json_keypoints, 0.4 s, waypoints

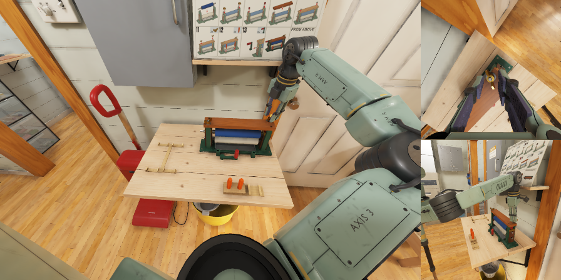R 810 -29 201, 13 5 -99, -58 -80 -12, 29. Base. Head 21 43. Camera 233 30 539, 68 26 -69, 36 -93 0
{"arm": {"points": [794.7, -34.6, 320.3, 824.8, -9.3, 204.3, 796.1, -48.8, 198.6]}, "base": [0.0, 0.0, 0.000], "head": [0.369, 0.758]}

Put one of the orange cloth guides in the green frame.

{"arm": {"points": [724.2, -24.6, 325.0, 743.5, 7.3, 208.4, 732.3, -40.3, 203.8]}, "base": [0.0, -0.1, 0.000], "head": [0.367, 0.756]}
